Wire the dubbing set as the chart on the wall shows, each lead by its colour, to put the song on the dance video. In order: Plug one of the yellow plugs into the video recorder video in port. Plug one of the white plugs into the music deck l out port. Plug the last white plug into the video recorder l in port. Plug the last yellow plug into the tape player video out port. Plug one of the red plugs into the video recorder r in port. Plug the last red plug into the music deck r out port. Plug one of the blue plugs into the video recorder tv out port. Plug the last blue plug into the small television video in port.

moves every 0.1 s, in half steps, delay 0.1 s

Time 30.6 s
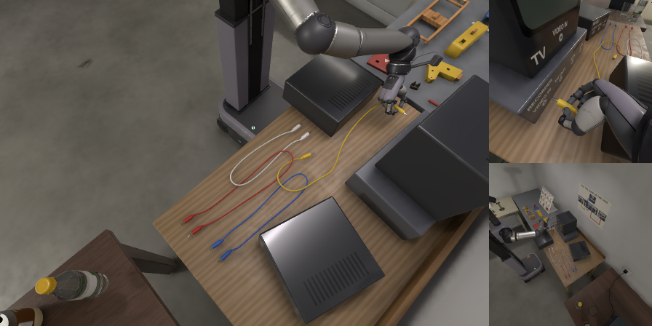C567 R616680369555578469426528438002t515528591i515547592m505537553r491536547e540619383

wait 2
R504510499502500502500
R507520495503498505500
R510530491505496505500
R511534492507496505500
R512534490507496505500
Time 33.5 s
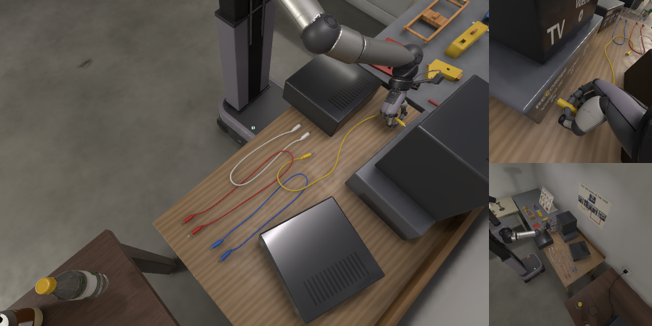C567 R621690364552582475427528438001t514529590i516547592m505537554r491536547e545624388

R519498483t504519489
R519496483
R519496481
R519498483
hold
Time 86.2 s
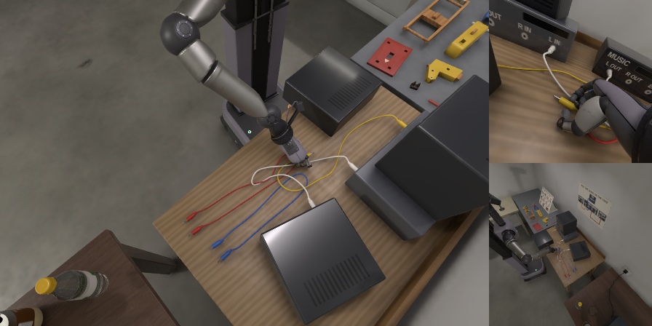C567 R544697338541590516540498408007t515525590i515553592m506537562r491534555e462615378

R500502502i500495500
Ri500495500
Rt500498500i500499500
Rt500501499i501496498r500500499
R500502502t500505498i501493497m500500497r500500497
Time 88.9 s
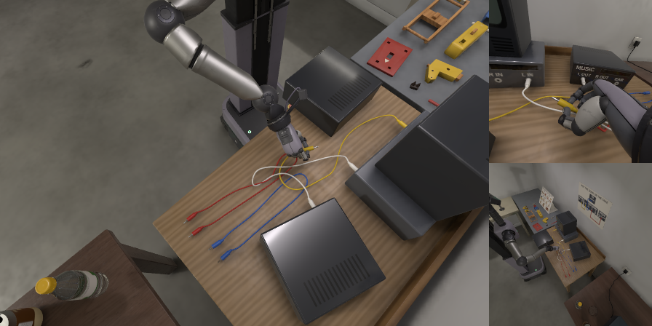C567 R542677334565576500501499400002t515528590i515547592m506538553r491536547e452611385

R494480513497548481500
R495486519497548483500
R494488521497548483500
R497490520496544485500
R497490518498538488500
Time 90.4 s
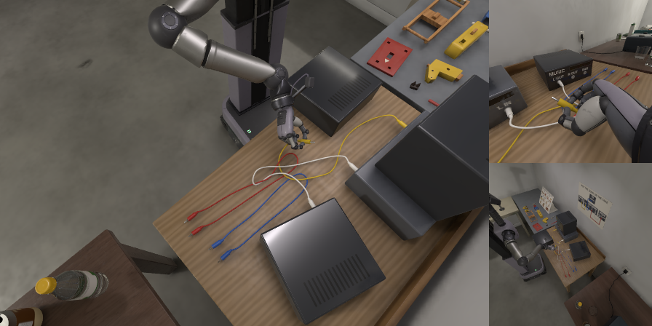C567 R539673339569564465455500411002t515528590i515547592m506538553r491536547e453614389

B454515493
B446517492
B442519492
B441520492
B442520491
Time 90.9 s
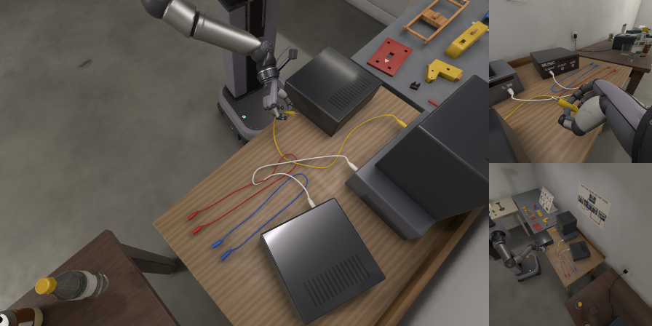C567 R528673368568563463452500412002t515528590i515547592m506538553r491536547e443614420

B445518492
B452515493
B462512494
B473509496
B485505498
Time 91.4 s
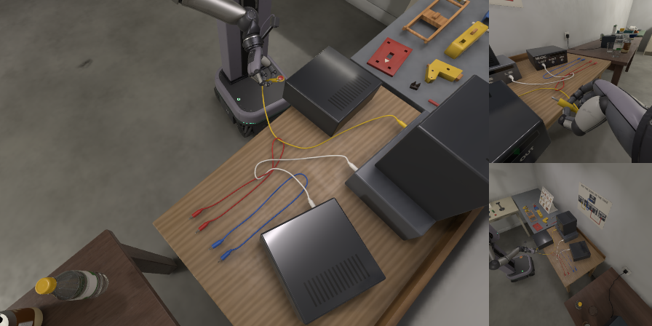C567 R518672394567563461450500413002t515528590i515547592m506538553r491536547e435614446

hold
hold
hold
hold
hold
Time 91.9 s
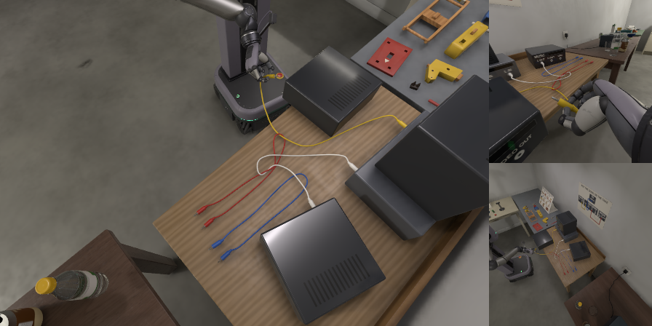C567 R518673396567563461450500414002t515528590i515547592m506538553r491536547e435614447

hold
hold
hold
hold
hold
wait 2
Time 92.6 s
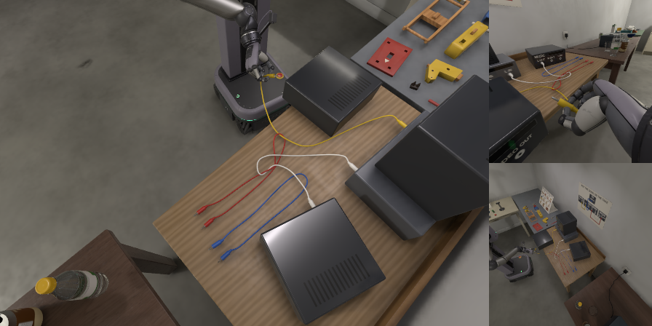C567 R518673396567563461450500414002t515528590i515547592m506538553r491536547e435614447

hold
hold
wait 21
R510510524505512507500
R522522550510526514500
R539540571515534521500
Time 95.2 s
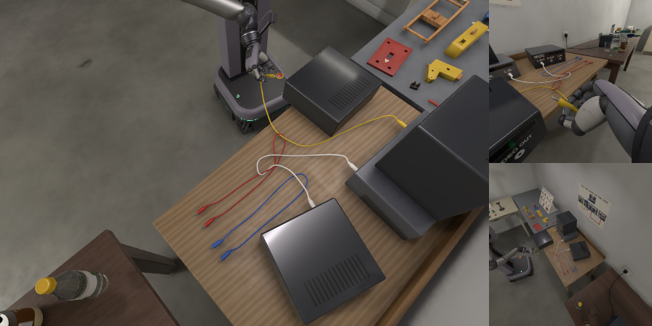C567 R518674397565565460447500415002t515528590i515547592m506538553r491536547e437615445

R552552579518534523500
R557558574518530523500
R556556566517526521500
R548546552514520516500
R538534541510516512500e569542487
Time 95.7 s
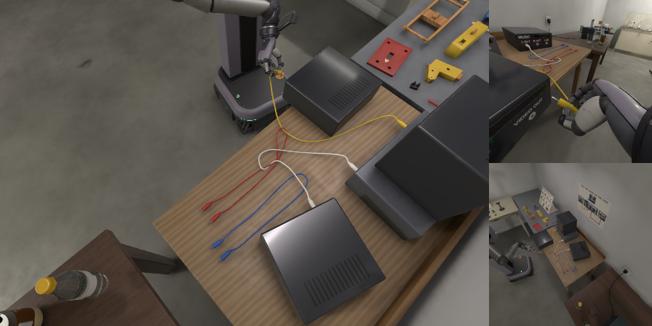C567 R527684411546577456430500428002t515528590i515547592m506538553r491536547e458626435

R524520524
hold
hold
hold
R502500502
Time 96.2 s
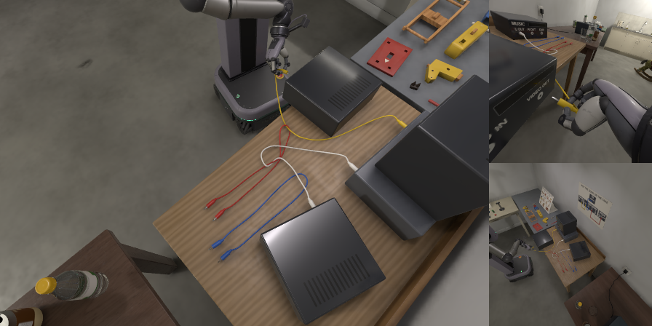C567 R531688415540581457426500432002t515528590i515547592m506538553r491536547e463629435

hold
hold
hold
hold
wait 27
Rt501507497i502492496
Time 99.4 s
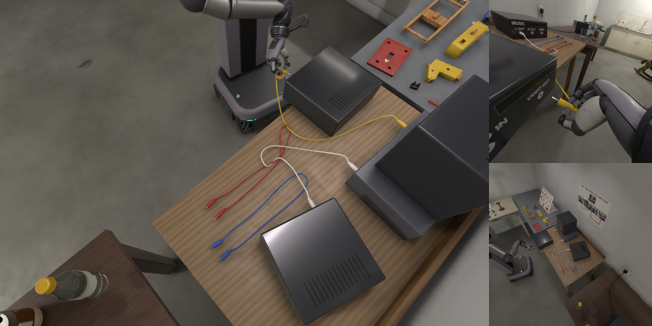C567 R531688415540581457427500432002t515528590i515547592m506538553r491536547e463629435

hold
hold
hold
hold
hold
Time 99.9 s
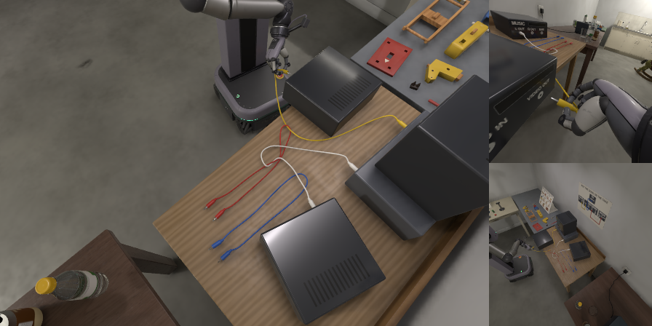C567 R531688415540581457427500432002t515528590i517547592m506538553r491536547e463629435

hold
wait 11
Rt502508497
hold
hold
hold
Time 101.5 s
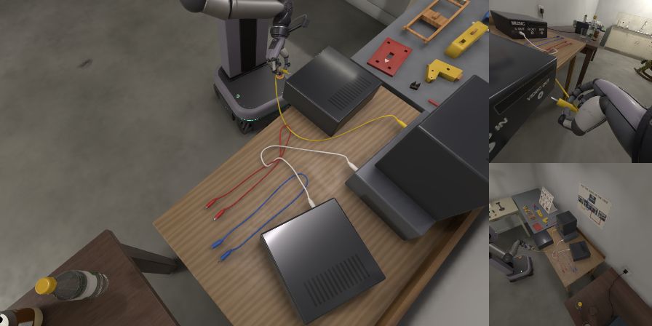C567 R531688415540581457427500432002t515528591i517547592m506538553r491536547e463629435

hold
hold
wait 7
R505502497505500505500
R508506491511500510500
R512508486512498512500
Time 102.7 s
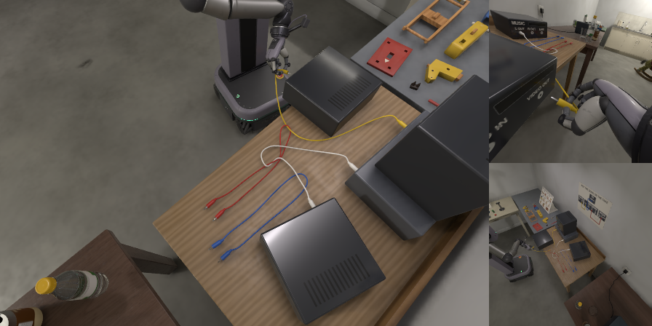C567 R531689415539582458427500432002t515528591i517547592m506538553r491536547e464629435

R515506484511498510500
R517504485t502508496
R514502488504500503500
R511500492
hold
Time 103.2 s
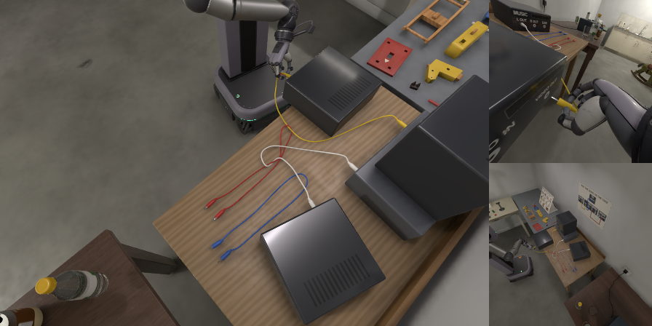C567 R534690412535586463427500432002t516528591i517547592m506538553r491536547e467629433

hold
hold
hold
R502498502503502505500
R502498502509506510500
R502498500515512517500
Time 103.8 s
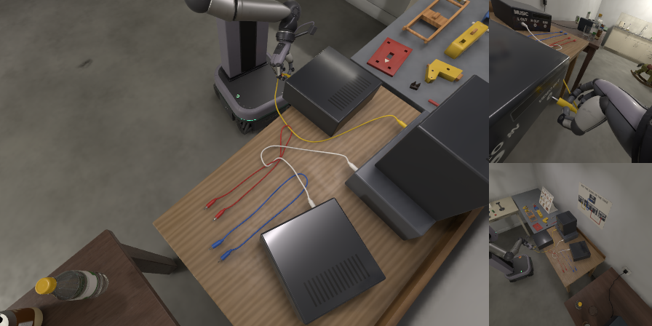C567 R534690411534587464427500432002t516528591i517547592m506538553r491536547e468629433

R502498500523516522500
R502498500519514519500
hold
hold
hold
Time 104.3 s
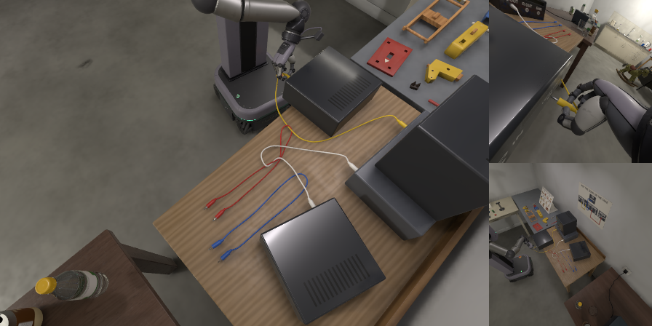C567 R534690411522593472421499438002t516528591i517547592m506538553r491536547e472628432

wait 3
R502500500
R504500499
R505500497
R505498497
R505498497
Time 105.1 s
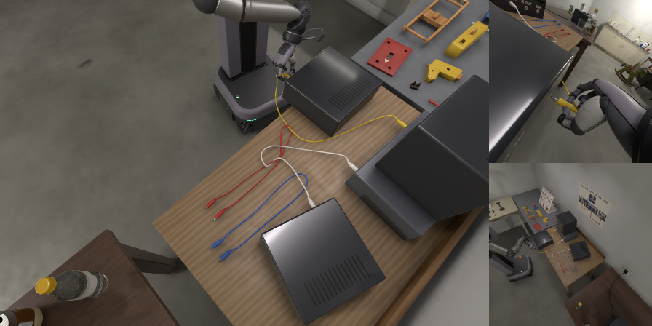C567 R534690411521594472421499438002t516528591i517547592m506538553r491536547e473628432

R504498499496500497500
R504498499491500492500
R502498500486502488500
R502500502482502487500
R500500502484502487500
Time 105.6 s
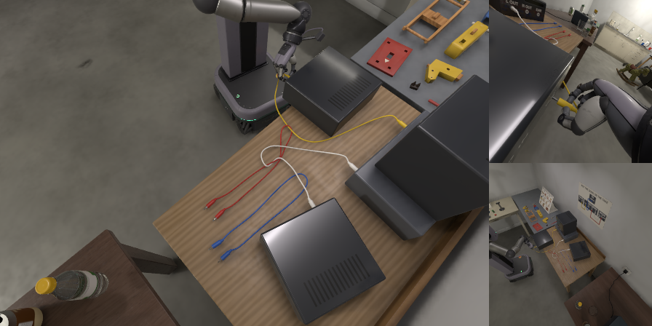C567 R535690410525591467421500439002t516528591i517547592m506538553r491536547e472629432

hold
hold
R502498502
Rt501506497i499495497
Rt501504498i499497498
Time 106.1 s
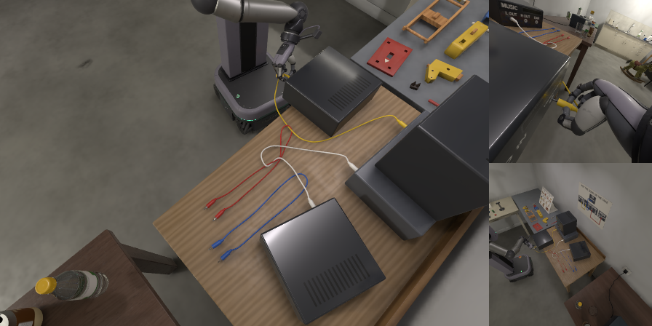C567 R535690410529588462421500439002t516528591i517547592m506538553r491536547e472629433

R502498500t500505498i499496498m500499501r500499501
R504498499t501507497i501494497
R509498495
R511498494m500501499r500501499e506506501
R511498492t501508497
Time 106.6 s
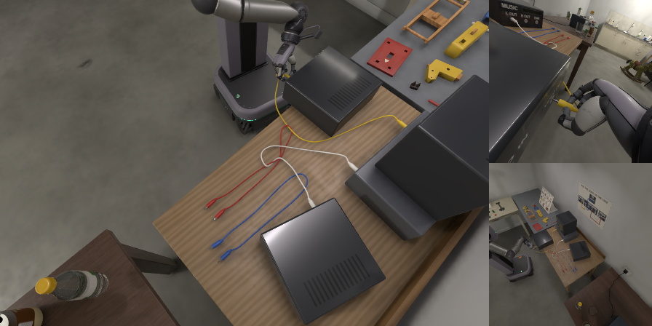C567 R536690410529588462421500439002t515528590i516547592m506537554r491535548e472629432

R511498492t501509496i501492496
R512498490t502510495i501491495
Rt503511494i502489494
Rt503513493i502488493
Rt503514493i503487492
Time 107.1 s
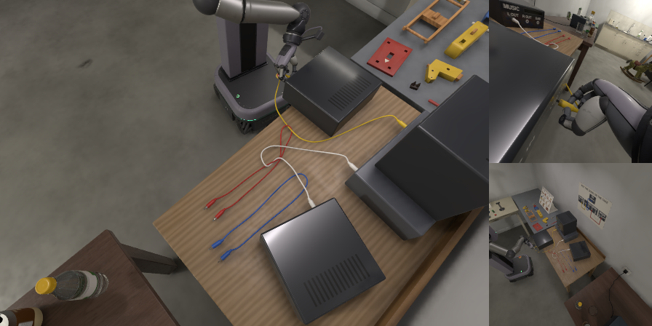C567 R537690409529588462420500439002t514529590i515547592m506538553r491537547e473630433

hold
hold
Rt504516491i503485490
R507498495
R514498488
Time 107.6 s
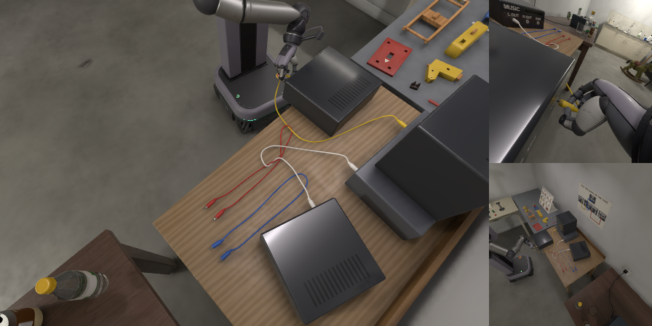C567 R537690409529588462421500439001t514529590i515547592m506538553r491537547e473630433

R519498481
R519498481
hold
hold
R512498490498500500500
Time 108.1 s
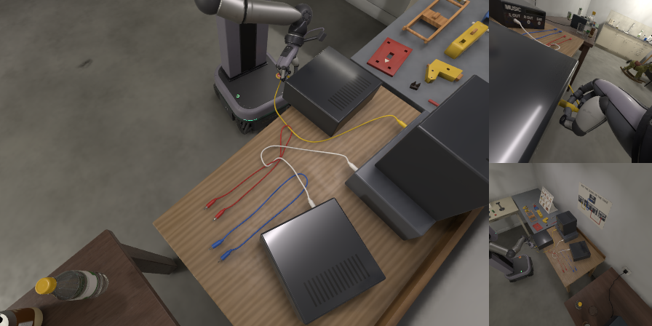C567 R538690407528588462420500439001t513529590i515548592m506538553r491537547e474630432

hold
hold
R502498500
R497498508
R494498509
hold
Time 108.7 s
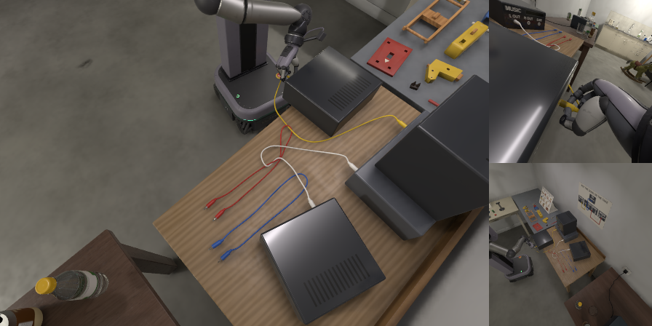C567 R538690407529588461421499439001t514529590i516547592m506538553r491537547e474630432

hold
R499498506
hold
hold
R499498504t502509496i502492496
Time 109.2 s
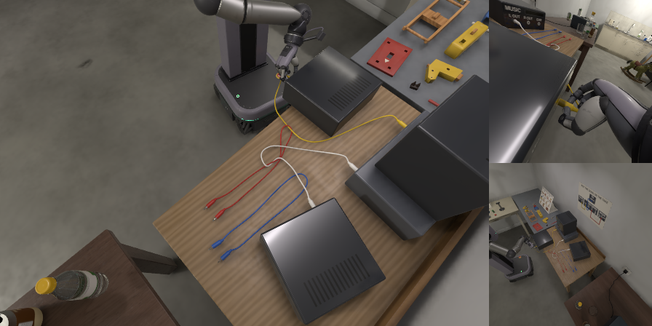C567 R538690408529588461421499439001t515529590i516547592m506538553r491537547e474630432

R502498502t499500500i500499500
Rt500498500i500501500
R502494500t500497500i499503500
R490478509t500496500i499503499
R473460514500502500500t500493500i499508499m500499502r500499502
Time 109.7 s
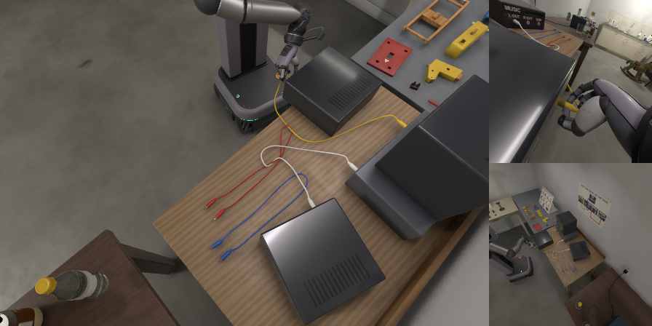C567 R537689408529588461420499439006t515526590i516550592m506538553r491537547e473629432

R444450509494512497500t499496500i498507499m500499505r500499504
R415448496487524494500i499505500r500499504e430478509
R393454483481536491500m500500505r500499505e418482517
R383462473479542491500m499500505r500499504
R376466467477544490500r500499504
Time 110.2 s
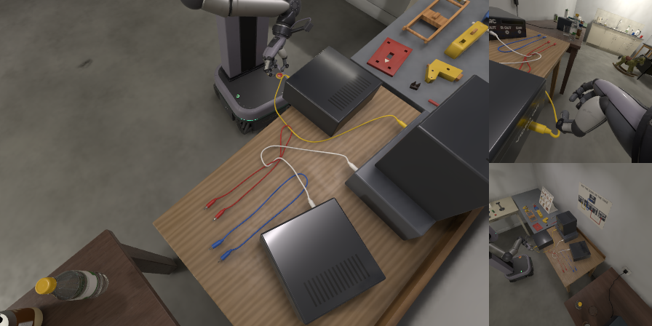C567 R521680406525583450412499453012t514522590i515557592m506537559r491535553e460625434

R376470465475544490500m500500503
R374470463475546492500
R376470463475546494500
R378474464474546496500
R383480462476546498500
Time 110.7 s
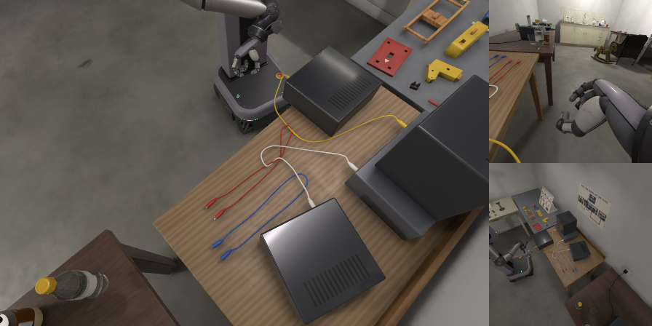C567 R493673398509571430401499486012t514522590i515557592m506537562r491534555e445619440

R388492463488546498500
R397504463500548498500
R405516462509548495500e482494513
R411526463515550496500e493504507
R413530463517550497500
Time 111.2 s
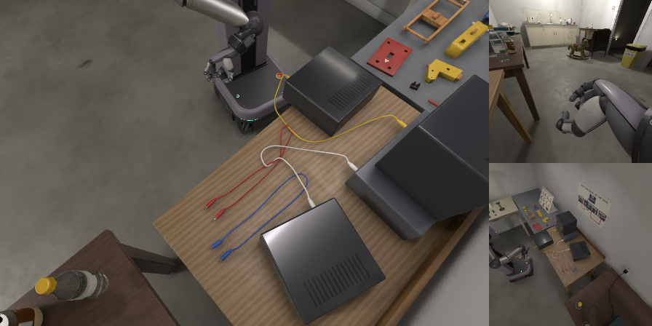C567 R473675391489571430401500516012t514522590i515557592m506537562r491534555e440617444

R415532464517548497500
R415532464517548495500
R417532464517548495500
R424530467515544496500
R437524474513536496500
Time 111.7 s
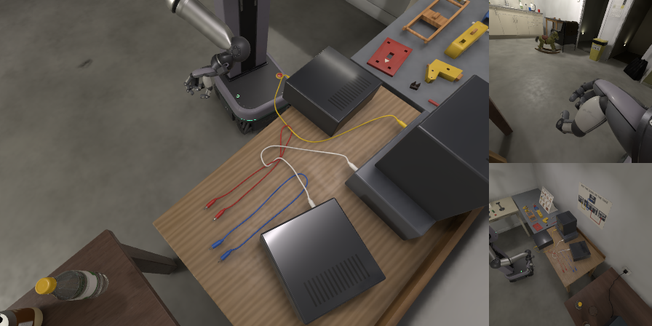C567 R456682384470579446412499547012t514522590i515557592m506537562r491534555e442618442

R458514485509524497500
R479506492
hold
hold
hold
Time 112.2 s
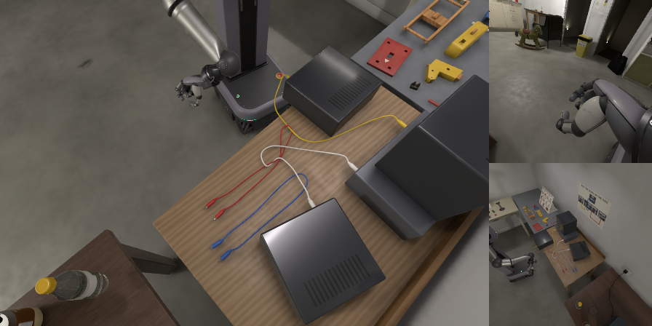C567 R450685382466581453417498556012t514522590i515557592m506537562r491534555e443619441

hold
B503499500
B510496502
B521491504
B533487506
B543483507
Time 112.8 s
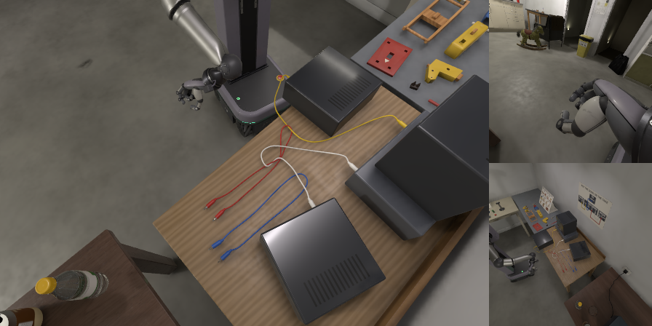C567 R452684373467581452417499555012t514522590i515557592m506537562r491534555e446619432

B550480508
B555478510
B559477511
B561476510
B560477510
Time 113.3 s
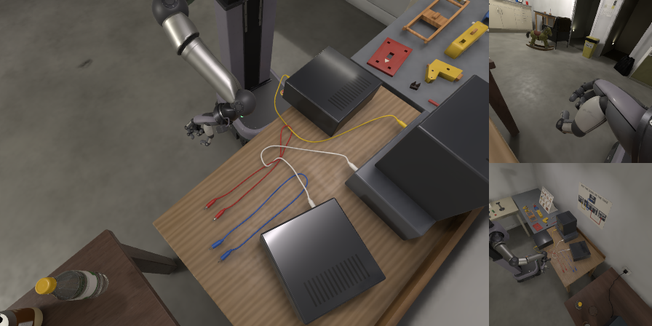C567 R463684338468581451415498552012t514522590i515557592m506537562r491534555e454619398

B556478510
B551480509
B544482508
B535486506
B524490504
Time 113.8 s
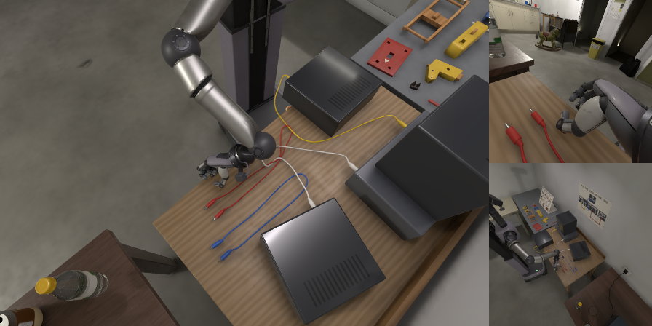C567 R474685309470581450413498550012t514522590i515557592m506537562r491534555e463619369

B512495502
hold
hold
hold
hold
